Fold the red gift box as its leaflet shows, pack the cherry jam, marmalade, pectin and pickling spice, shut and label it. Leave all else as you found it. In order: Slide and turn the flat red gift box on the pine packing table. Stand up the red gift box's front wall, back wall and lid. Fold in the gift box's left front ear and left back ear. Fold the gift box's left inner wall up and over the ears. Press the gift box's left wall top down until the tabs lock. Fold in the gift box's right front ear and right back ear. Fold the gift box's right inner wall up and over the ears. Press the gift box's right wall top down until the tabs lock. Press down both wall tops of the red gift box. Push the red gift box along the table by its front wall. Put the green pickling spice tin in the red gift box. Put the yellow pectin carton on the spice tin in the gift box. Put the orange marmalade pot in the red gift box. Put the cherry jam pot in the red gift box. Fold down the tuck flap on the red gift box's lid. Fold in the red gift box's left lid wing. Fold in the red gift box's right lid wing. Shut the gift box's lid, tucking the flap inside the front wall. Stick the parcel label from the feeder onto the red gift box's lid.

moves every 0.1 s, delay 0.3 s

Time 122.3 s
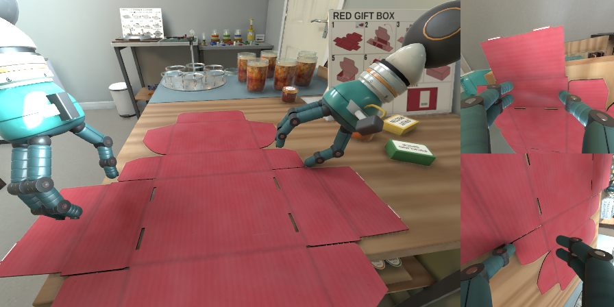C537 R530556324443581510420442513067t500454646i512538646m488538646e612476271 L446554298519597484511514598072t500543646i512454647m488454647e381497255 E496537

Rt500509500 L511500496502499497500
hold
R500501500
hold
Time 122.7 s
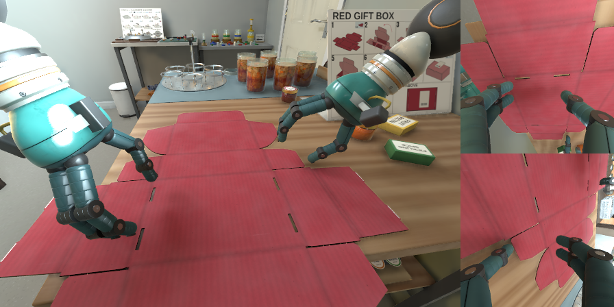C537 R531553325442581510420441513066t500454646i512538646m488538646e612475271 L464553293533594497506501600076t500547646i512454647m488454647e382503253 E496537

hold
R500502499 L499502500
L499503500
hold
hold
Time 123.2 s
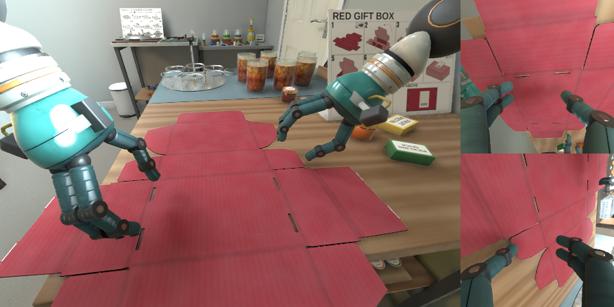C537 R531553325442581510420441513061t500460646i512538646m488538646e612475271 L465553293534594497506501600076t500547646i512454647m488454647e382503253 E496537

hold
R501500502500500501500 L521500492504498495500
R501498505500500503500 L540500486508496491500
R501497506500500504500 L540499486508495491500
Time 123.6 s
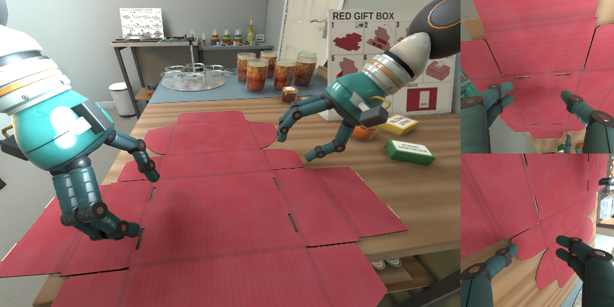C537 R531554325442581510420441513061t500460646i512538646m488538646e612475270 L465553293534594497506501600076t500547646i512454647m488454647e382504252 E496537

R500498506501500504500 L529499490506496494500
R500499507501500504500 L516500495503498496500
R500500507500500504500
R500499508500500504500 L500500500
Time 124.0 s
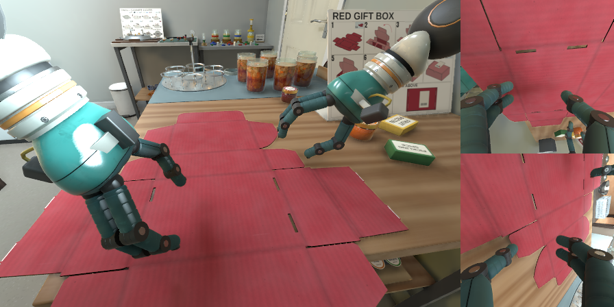C537 R531552327439578510423438513061t500460646i512538646m488538646e612477270 L478553288543590508500491600076t500547646i512454647m488454647e385509251 E496537

R500500507501500505500
R500500508501500505500
R500499508501500504500
R499499508501500504500
